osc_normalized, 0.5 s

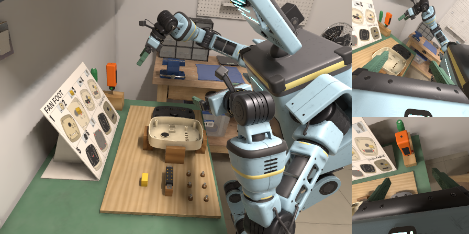R 604 -340 1061, 53 -4 -85, -8 -100 0, 110. L 377 167 1136, 17 -94 -28, -92 -26 30, 110. Base. Camera 572 849 1450, -11 -86 -50, -99 8 9

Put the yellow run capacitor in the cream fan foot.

[0.000, 0.000, 0.000, 0.000, 0.000, 0.000, -1.00, 0.261, -0.250, -0.241, 0.337, 0.309, 0.213, -1.00, 0.000, 0.000, 0.000]
